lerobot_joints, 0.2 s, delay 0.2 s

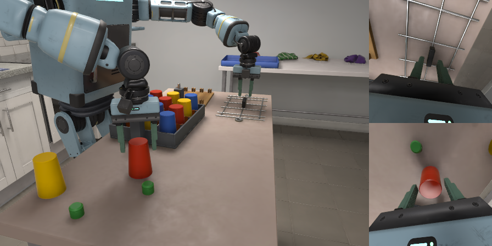R joints 104 54 -120 99 -90 65 -82, 442 -337 79, 0 0 -100, -82 -58 0, 67. L joints 97 36 -116 68 -80 66 -52, 550 311 63, 0 1 -100, 99 13 0, 33. Torso joints 516. Base. Camera 817 -834 386, -41 83 -37, 90 44 -1
{"right_j1.pos": 103.9, "right_j2.pos": 54.5, "right_j3.pos": -119.8, "right_j4.pos": 99.1, "right_j5.pos": -90.3, "right_j6.pos": 65.3, "right_j7.pos": -81.6, "right_grip.pos": 61, "left_j1.pos": 97.3, "left_j2.pos": 35.6, "left_j3.pos": -116.1, "left_j4.pos": 67.8, "left_j5.pos": -80.2, "left_j6.pos": 66.0, "left_j7.pos": -52.2, "left_grip.pos": 30, "t1.pos": 516.3, "forward.pos": 0.0, "left.pos": 0.0, "turn_left.pos": 0.0}

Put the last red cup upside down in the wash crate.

{"right_j1.pos": 103.9, "right_j2.pos": 54.5, "right_j3.pos": -119.8, "right_j4.pos": 99.1, "right_j5.pos": -90.3, "right_j6.pos": 65.2, "right_j7.pos": -81.6, "right_grip.pos": 42, "left_j1.pos": 97.3, "left_j2.pos": 35.6, "left_j3.pos": -116.1, "left_j4.pos": 67.7, "left_j5.pos": -80.2, "left_j6.pos": 66.0, "left_j7.pos": -52.2, "left_grip.pos": 30, "t1.pos": 516.3, "forward.pos": 0.0, "left.pos": 0.0, "turn_left.pos": 0.0}
